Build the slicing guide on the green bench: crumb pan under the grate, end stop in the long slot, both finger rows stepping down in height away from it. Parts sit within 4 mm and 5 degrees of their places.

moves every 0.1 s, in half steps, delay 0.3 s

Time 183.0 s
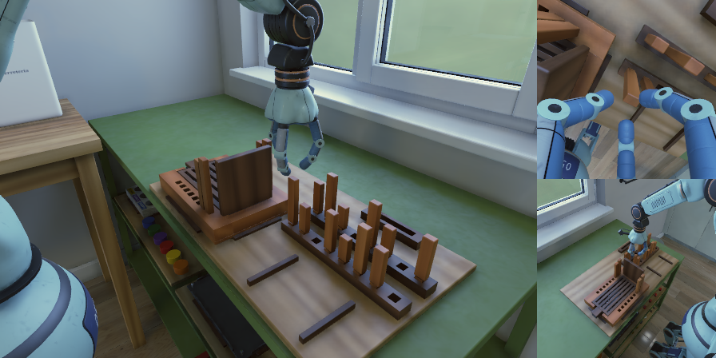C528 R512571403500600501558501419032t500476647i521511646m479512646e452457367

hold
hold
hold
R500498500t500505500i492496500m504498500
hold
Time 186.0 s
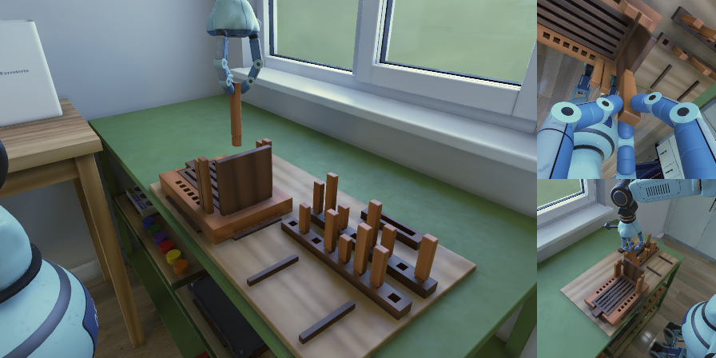C528 R485536419498598481558486420012t500487646i512507646m486507646e434449366

R449582516491500503500
R460580500491500503500
R471572491493500502500
R480560490496500501500
R486542491497500501500
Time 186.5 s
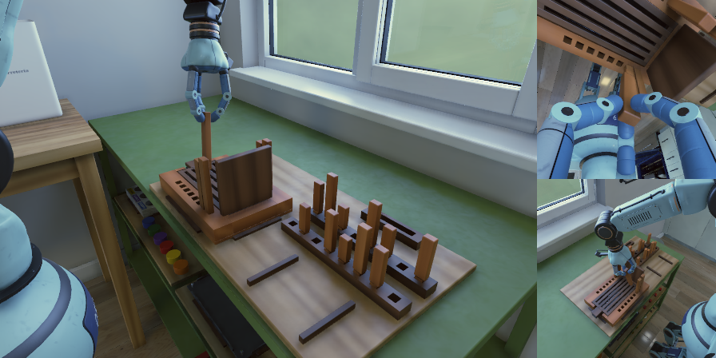C528 R466556429495595469558478422012t500487646i512507646m486507646e435454379

R494528494497500501500
R497514495
hold
hold
hold
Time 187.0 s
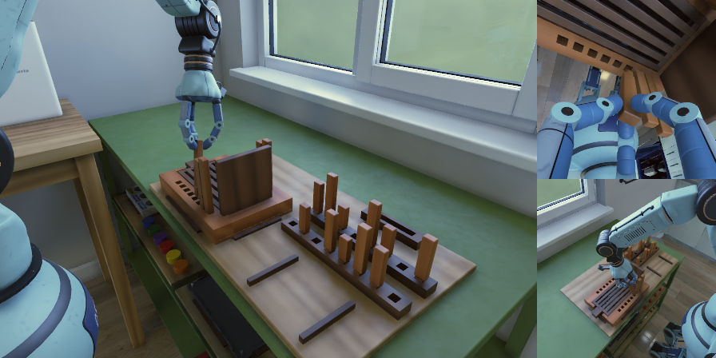C528 R462568427494594465559475423012t500487646i512507646m486507646e437458385

R503506497498502499500m507498498
R506514494497502501500
R504514499497500501500
R501510504
R501506511503500499500m507498497
R501504511507500498500t500502500
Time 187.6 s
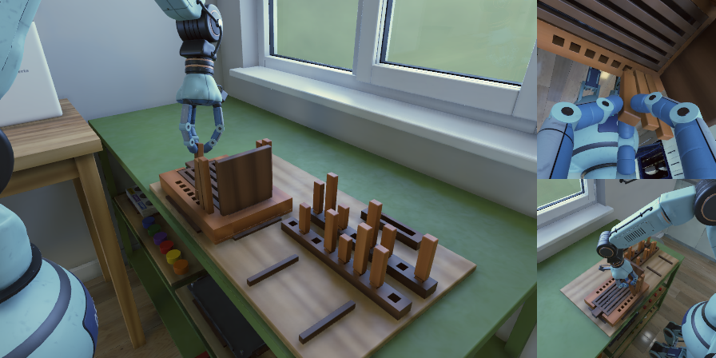C528 R463570426494593464558474423012t500487646i512507646m486507646e438459386

R498500493518500497500i493498498
R494498473528500496500
R491502460533500494500t500501499m506499497
R493508456533500494500t500499500i495500498m505500498
R493516460528500496500t500499500i497499499m503500499
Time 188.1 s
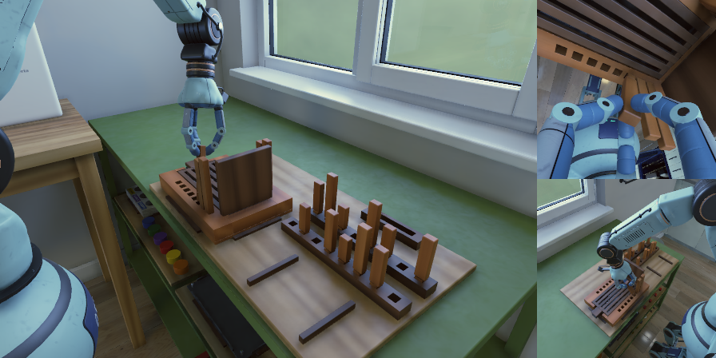C528 R463572427495595470558478421012t500487646i512507646m486507646e437458385

R495522469520500498500t500497501i500501500m501500501
R498516485509500499500t500498501i500502500m502500501
hold
R500502500
Rm503500499
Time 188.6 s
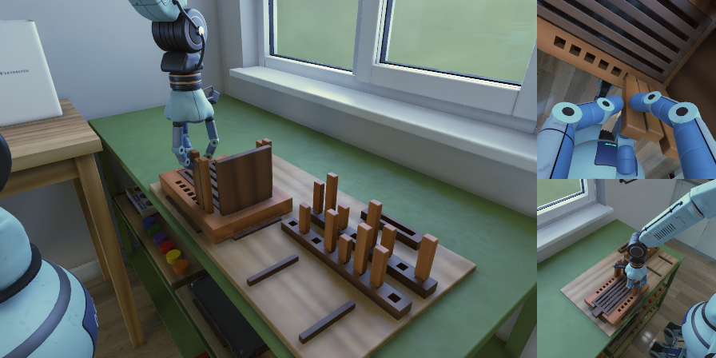C528 R461575418499600496557497418013t500487646i513506647m486507647e432449369

R500498500m503500499
R500492500i498501500
R499488502497500501500i497500499m503500498
R501492511489502503500m504500498
R504498522477502506500
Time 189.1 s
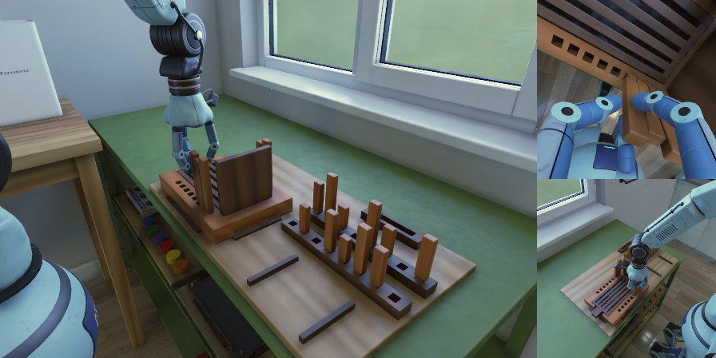C528 R461576417500600497557498418015t500485647i514508647m486507648e432449369

R504502528470502508500i496499499
R502502528469502507500
R502502528469502507500
R503502524473502506500i496499498
R502502515484500504500i495499498m504499498
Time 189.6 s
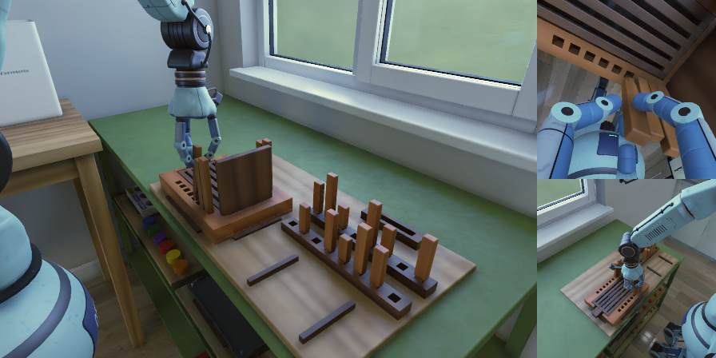C528 R462574420496599486557490418015t500486647i514508647m487508647e435453376

R499502504493500502500
Ri495499498
hold
hold
R502506494506496494500
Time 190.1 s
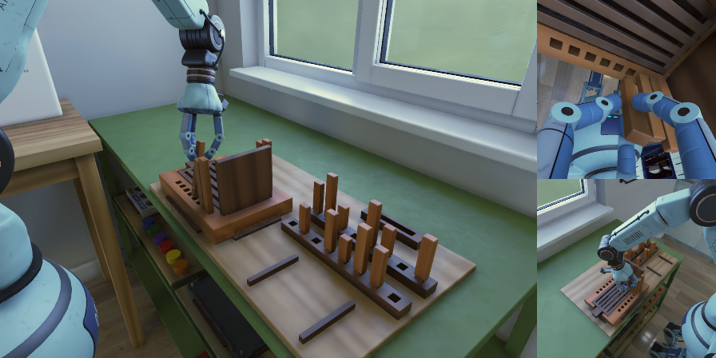C528 R462574425491593464557475421014t500486647i513508647m487507647e439460388

R504512489512492487500m505499499
R500512492i494498498
R499510502503498497500
R503508511503500499500m505499498
R502504513507500498500
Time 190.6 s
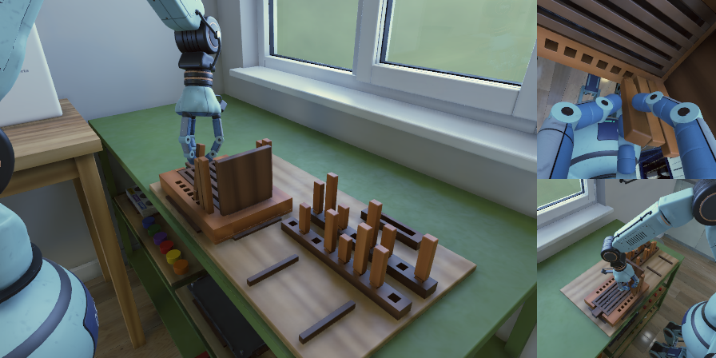C528 R462576424496595468558476422014t500486647i513508647m487507647e438459385

R499500497518500497500i494499497
R496500480528500496500m505500498
R494504467535500494500
R493508462535500494500m506500498
R494516467528500496500
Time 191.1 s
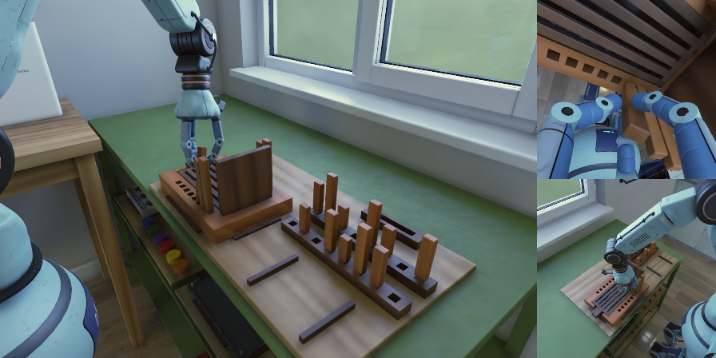C528 R462578426499596472558478421013t500486647i513507647m487507647e437457384

R496522474518500497500
R498516487509500499500i494500497
R499506496m507499497
hold
Ri494501498
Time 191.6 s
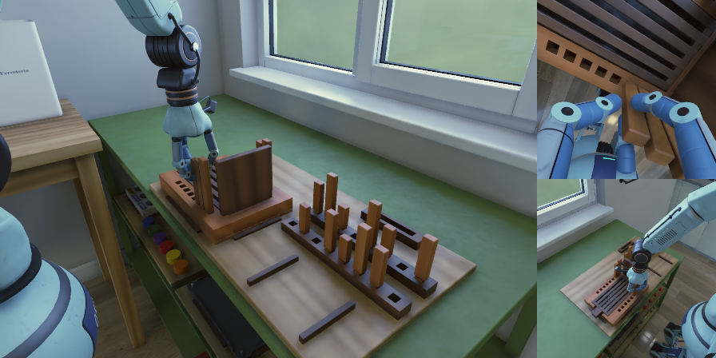C528 R461581417503600502557499418013t500486647i513507646m487507647e433450370

Rt500494500i499504499m501503498
R500500500t500490500i504507499m497505498
Ri505507499m495506498
R500498500i506506500m495505499
Rt500499500i505502501m495502501
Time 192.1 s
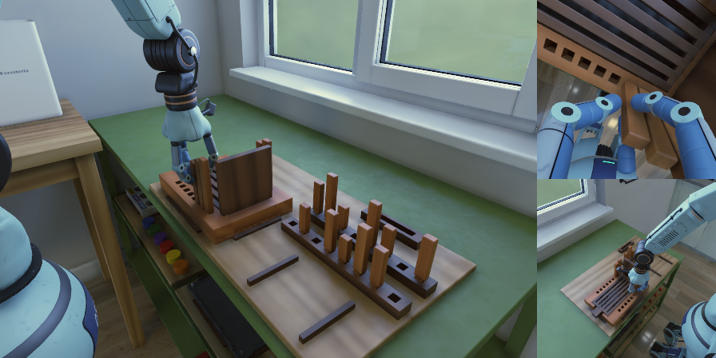C528 R461582417503600503557500418014t500485647i513507646m487508647e433450370

Ri503499502m496500502
Ri502498501
Rm499499501
R500494500
R500486500
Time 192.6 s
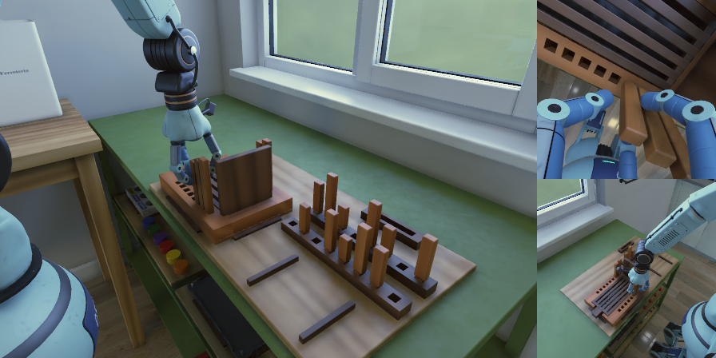C528 R461582417503600503557500418031t500476647i519514646m481513645e433449370

R500470500
R500452500
R504432499
R513422498
R535430494
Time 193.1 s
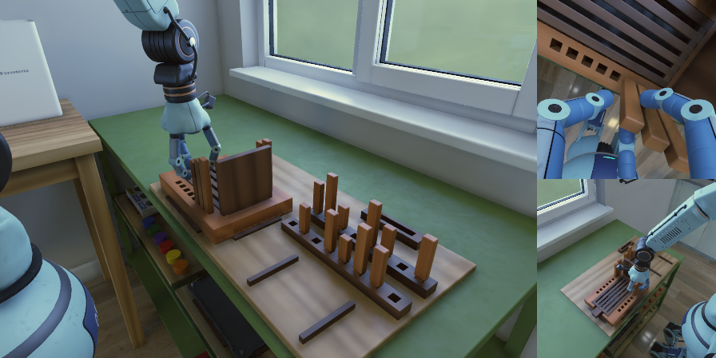C528 R461577417503600503557500418032t500476647i521512646m479512647e432448367

R562444490497500501500
R584466486
R598484482
R603496479499500502500
R601506477
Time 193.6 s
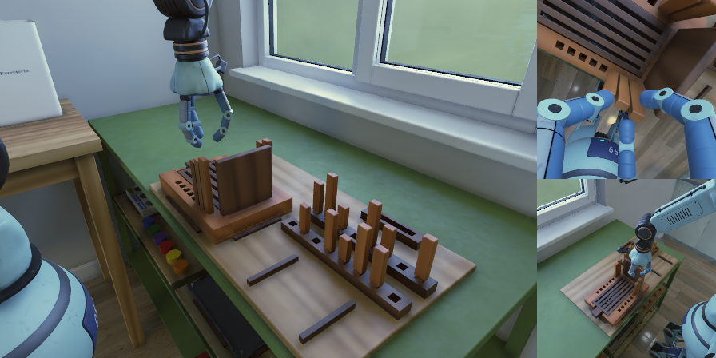C528 R471559415503600503557501418032t500476647i521512646m479512647e427444358

R602518481
R601526483498500499500
R601532485
R598534486498498499500
R596536486
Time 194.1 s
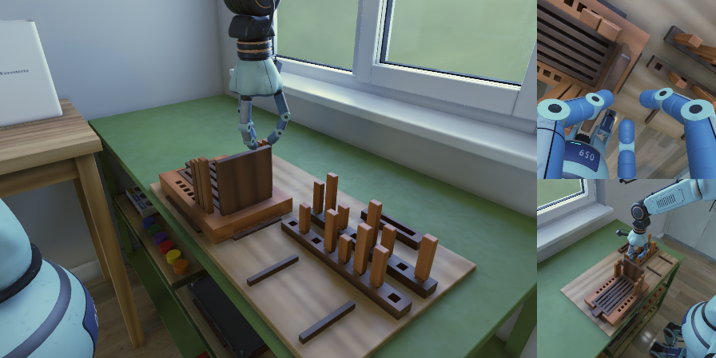C528 R499560410501600502557501418032t500476647i521512646m479512647e439449363

R591534488
R576532490
R559532493500500500500
R535536496
R513538498
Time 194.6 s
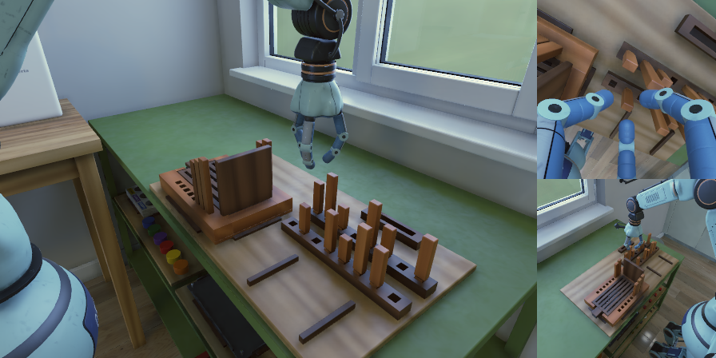C528 R525569406500600501558501419032t500476647i521512646m479512647e458461369

R502532501
R500522500
R500512500
hold
hold
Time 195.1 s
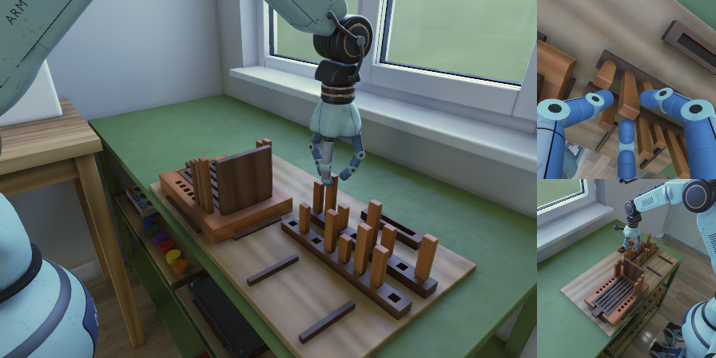C528 R532578405500600501558501419032t500476647i521512646m479512647e466468371

hold
Rt500505500i492495500m504497500
R501498503499500497500
R501500503t500505500i496498500m504497500
R500502500500500500500t500505500i496498500m505497500
Rt500505500i498499500m505498500
R500500500t500503499i496498499m504498499
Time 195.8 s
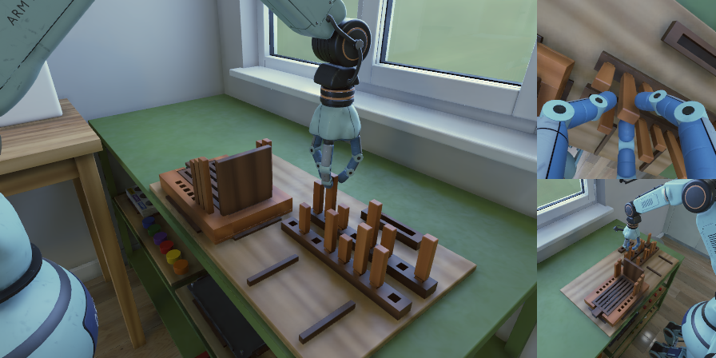C528 R532578405501600501558500419024t500480647i516509647m482510647e467469371

Rt500504498i494496497m505497497
Rt500501500i499499500m502499500
R500498500t500501500i498499499m502499499
R500490500t500504498i494498497m506497497
R500480500t500504498m507497497
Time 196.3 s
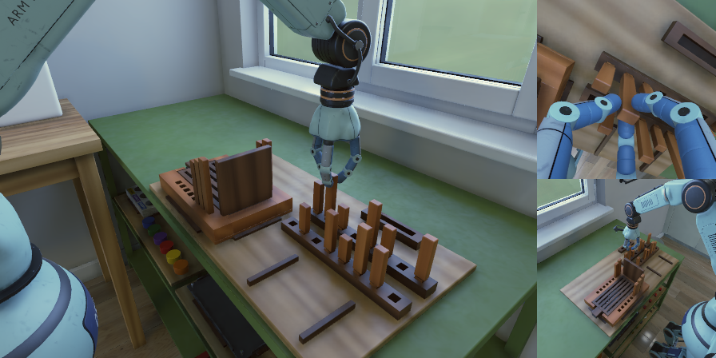C528 R532579405501600501558500419014t500485646i513507646m486507646e467469371

R507468504498500499500
R515460513496500501500
R526456531493500502500
R530458551491500501500
R511464566489500503500
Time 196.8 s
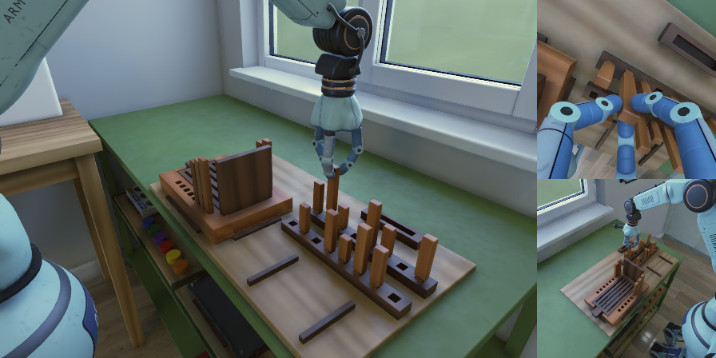C528 R533573406501600500558500419013t500486646i513507646m486507646e466468371

R486472573487500502500
R459478579487500502500
R437484581487500502500
R425488580485500502500
R422490576485500502500
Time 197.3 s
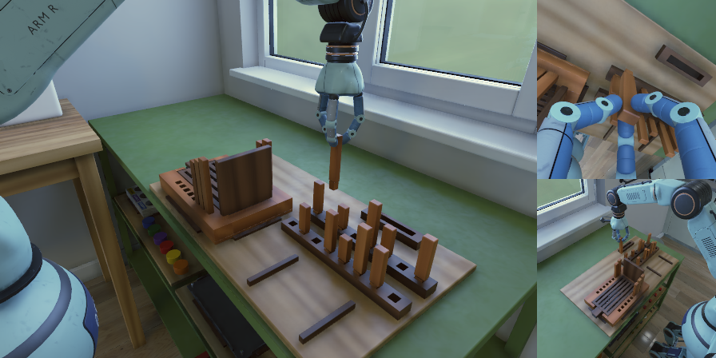C528 R534563422499599490558493419013t500486646i513507646m486507647e468474379

R418492575486500504500
R417494571486502504500
R419502561487500502500
R421514547487500502500
R430528522489500503500
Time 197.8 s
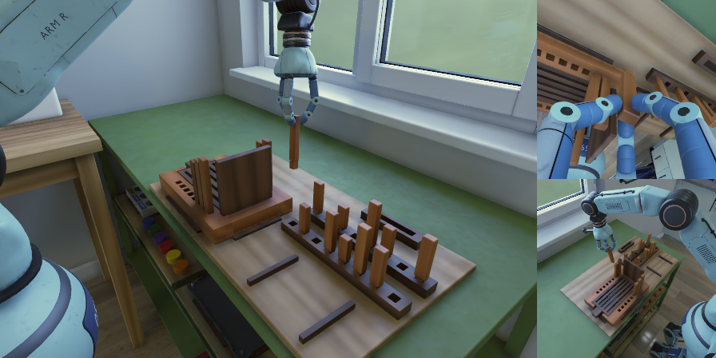C528 R513560443496597476558483421013t500486646i513507646m486507647e460478393

R447534502491500503500
R467532492
R483526493497500501500t500502499m507499497
R493514496497500501500
R498506499
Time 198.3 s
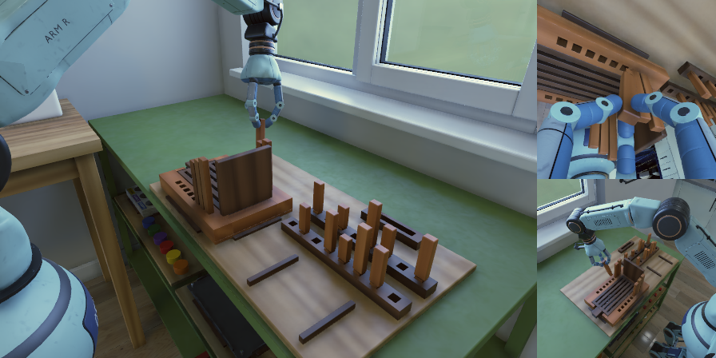C528 R494566450495594466559475423013t500486646i513507646m486507647e453481401

Ri494499498
hold
R501500498
R502508492500502500500m506498497
R504516489501504498500i493498497
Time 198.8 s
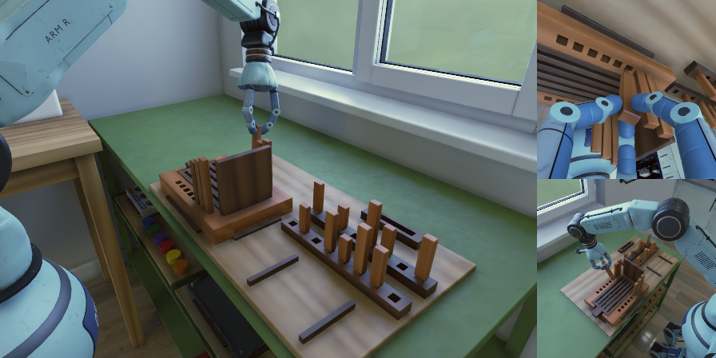C528 R493569449494593465559475423013t500486646i513507646m487507646e453481402

R504516493501504498500
R501510503
R501506511
R501504511504500499500
R499500496518500497500
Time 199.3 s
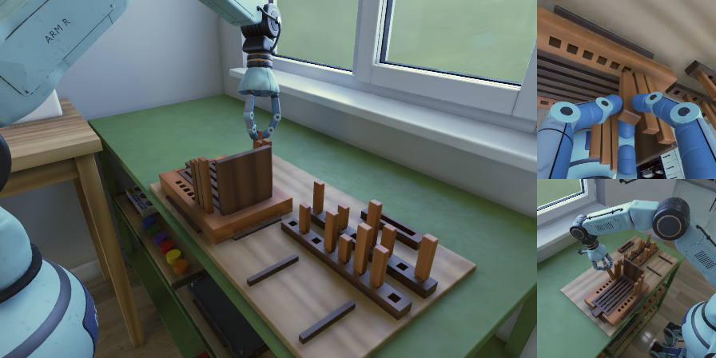C528 R494571448494594465557475422013t500486646i513507646m487508646e453481401

R495498475529500494500
R491500460535500494500
R491506455535500494500i493499497
R493518460528500496500
R494524471520500498500
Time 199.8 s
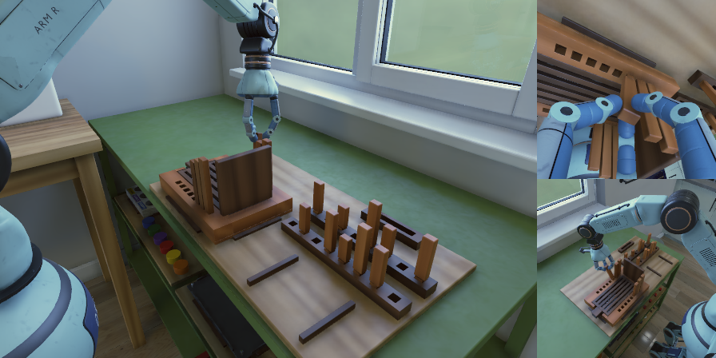C528 R493572446497598480556485419013t500486646i513507646m487507646e452475397

R496516484
Rt500501500i494499498
R500502500500500500500t500502500i495497498m506498498
hold
Rt500501499i496498498m504498498
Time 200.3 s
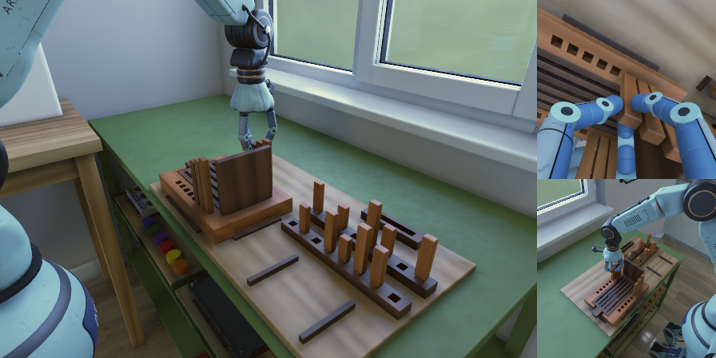C528 R492576439500600498556499417012t500487645i512507646m487507646e449463384

Rt500500499i498500499m501500499
R500500500t500499500i500501500m499501500
Rt500497500i502503500m497502500
Rt500494500i504504500m496503500
Rt500491500i508506500m493505500
Rt500493501i506504501m495504501
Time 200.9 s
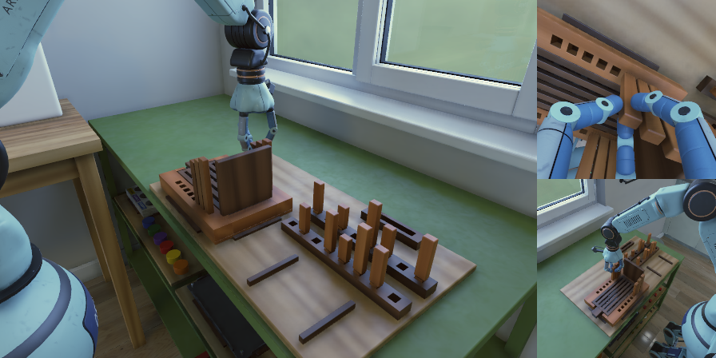C528 R492576439500600498556499417014t500487645i514506646m486507646e449463384

Rt500495501
R500498500
R500490500
R500476500
R502456501
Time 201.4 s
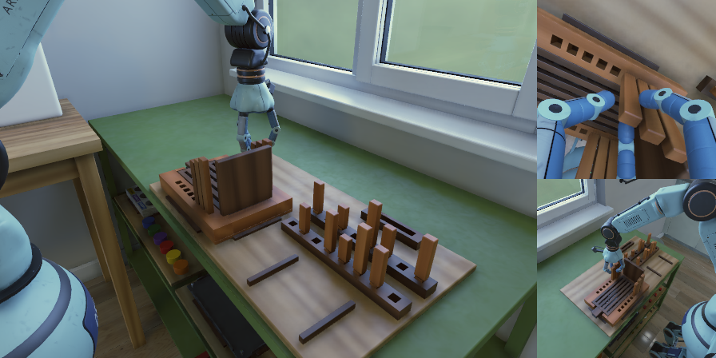C528 R492576439500600498556499417031t500477646i520512647m479511647e449463384

R506442495
R518438483
R531448468
R546468447
R555484429502498501500
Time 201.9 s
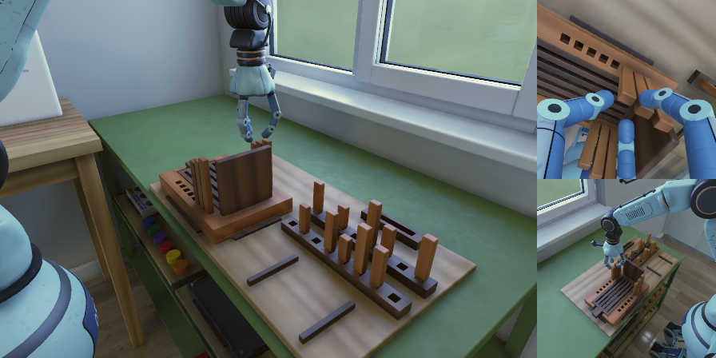C528 R493565438500600499556499417031t500476646i521512647m479512647e446460381

R556500419
R553512418
R551518417
R549520417
R549520415
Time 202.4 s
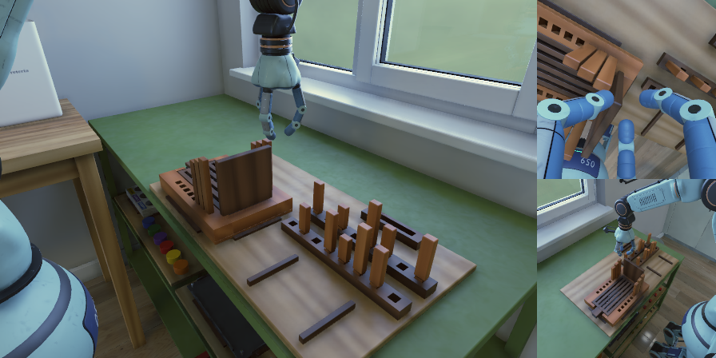C528 R506560421499600500557500418032t500476646i521512647m479512647e448456372

R547520414501498498500
R547522414
R549524415
R549524415
R549522415
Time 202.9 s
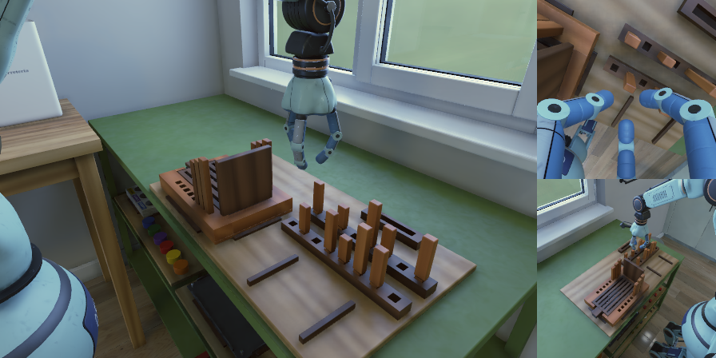C528 R520565397500600501557500418032t500476646i521512647m479512647e453457365

R546522420500498500500
R541522427
R536522438
R527522454
R514530475
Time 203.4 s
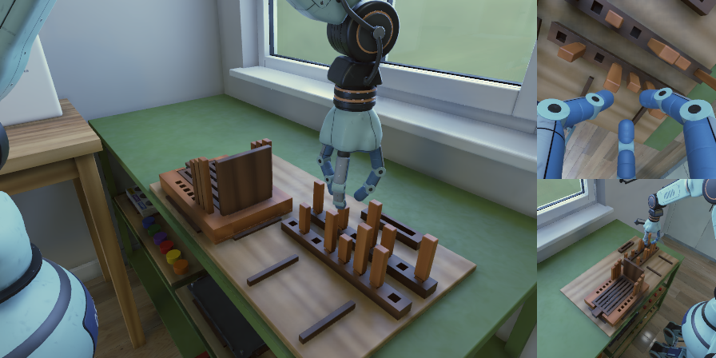C528 R534572374500600501558501419032t500476646i521512647m479512647e462461358

R504536493
R500530500
R500520500
hold
hold
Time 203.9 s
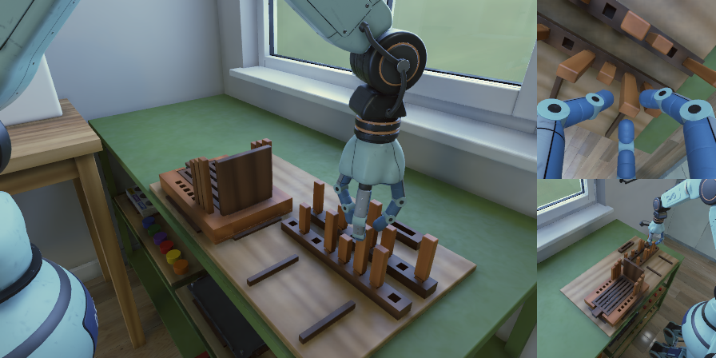C528 R539580366500600501558501419032t500476646i521512647m479512647e469465355

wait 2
Rt500505500i495497500m505498500
R502498501
Ri495497500m505497500
Rt500505500i495497500m505497500
hold
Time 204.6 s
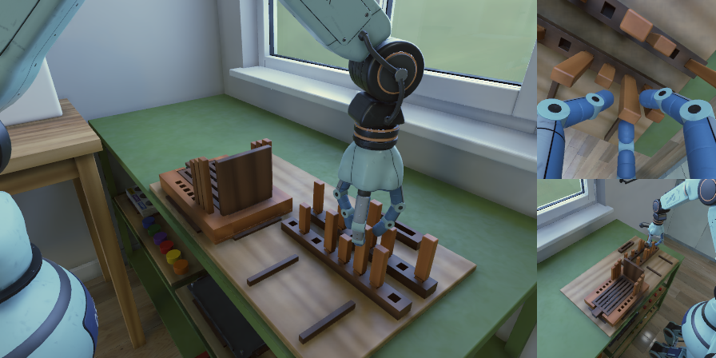C528 R539581366500600501558500419030t500477646i520512647m480511647e470466355

Rt500502499i496498498m504498498
Rt500503499i494497497m506497497
Ri494497497
Rt500504499i494497498m506497498
R500490500
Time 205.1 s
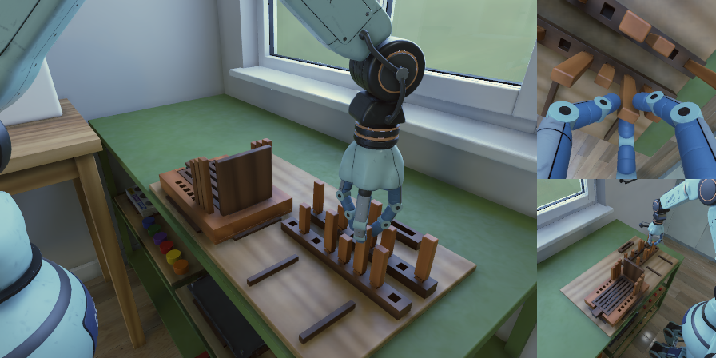C528 R539581366500600501558500419016t500484646i514508647m486508647e470466355

R500478500i494497497
R498460499m506497497
R497444501498500499500
R492424506496500501500
R484410512493500502500
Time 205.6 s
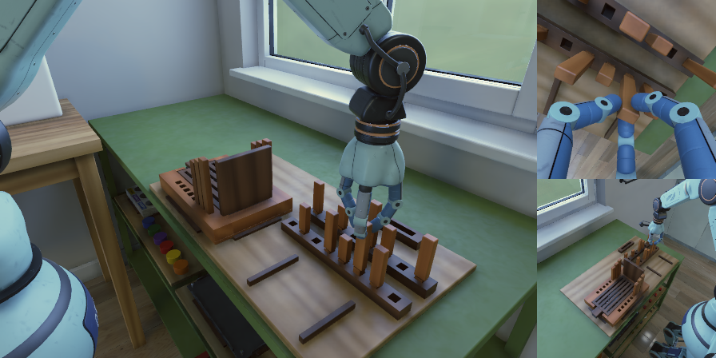C528 R539579366500600501558500419013t500485646i513507647m487507647e469465355

R471410527493500502500
R456416541491500501500
R442432553491500503500
R434444564491502503500i494499498m506499498
R431454569493502502500
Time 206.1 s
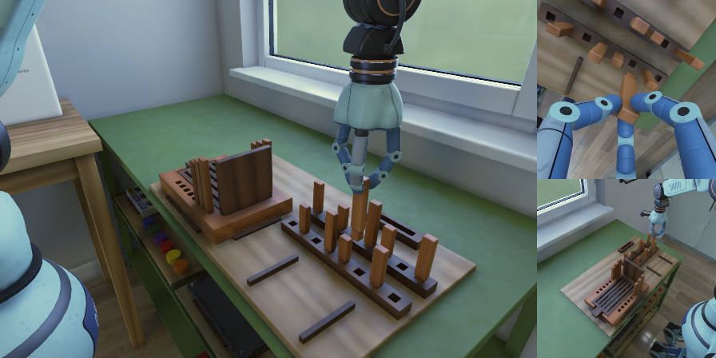C528 R535558369500600497558497419013t500485646i513506646m487506646e458457355

R430460572493500502500
R429466574493500502500
R428472576492500504500i493498497m507498497
R428478578492500504500
R428484578491500501500
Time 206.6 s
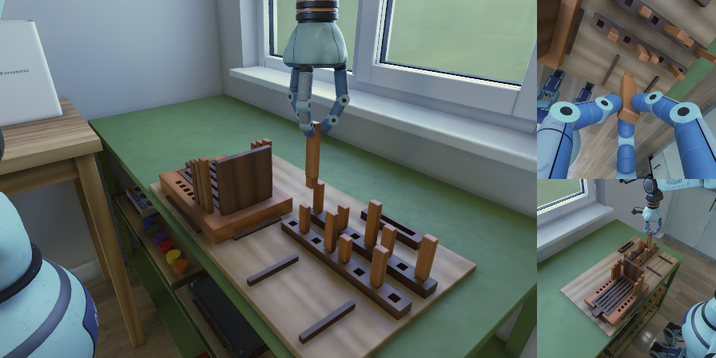C528 R517543386499599489558491419013t500486646i513507647m487507647e444450358

R427490580493500502500
R429498581492500504500
R429510581492500504500
R430520579493500502500
R429532574493500502500t500502499
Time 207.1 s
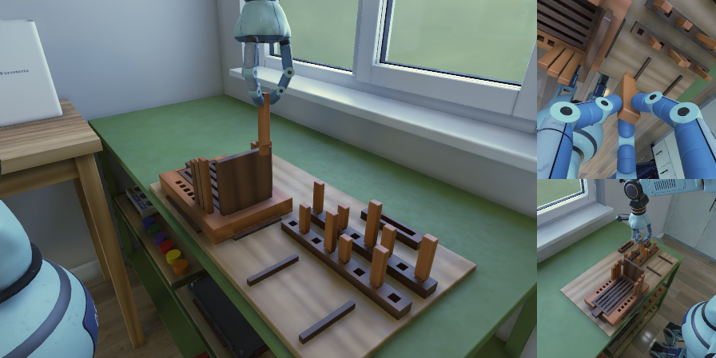C528 R499537404498598481558486420013t500486646i513507647m487507647e437449363

R431544569493500502500
R434560557495502503500
R438572546495502503500i493499497
R440578525492500504500
R447580509493500502500
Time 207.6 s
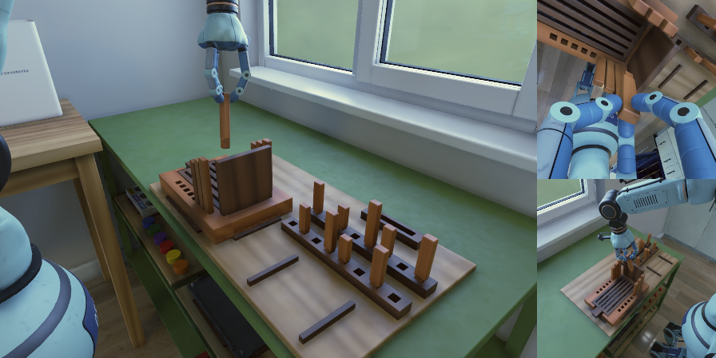C528 R477544427497596473559480422013t500486646i513507647m487507647e436453375

R458572493496500501500
R471558487497500501500
R481542488
R490530493499500502500t500501499
R495514494
